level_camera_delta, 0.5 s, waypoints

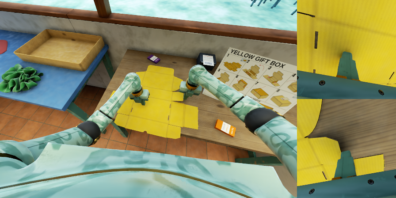R 235 582 367, 1 100 0, 97 -1 -23, 0. L -34 605 337, 21 98 -4, 95 -22 -22, 0. Base. Head 6 59. Camera 620, 0 85 52, 100 0 0

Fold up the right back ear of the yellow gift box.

R440469514500497501501 L499510498499500501501 B500500500
